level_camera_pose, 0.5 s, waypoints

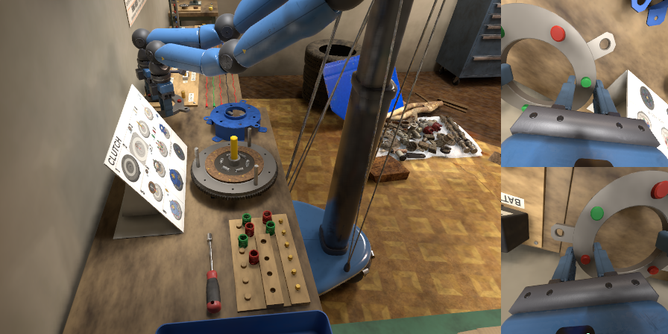R -392 634 1259, 0 100 0, 53 0 -85, 36. L -310 634 1130, 0 100 0, 54 0 -84, 36. Base. Camera 742, 1 63 78, 100 -1 0
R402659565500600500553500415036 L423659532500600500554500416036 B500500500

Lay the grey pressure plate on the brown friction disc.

R402635565500600500554500416020 L423635532500600500554500416020
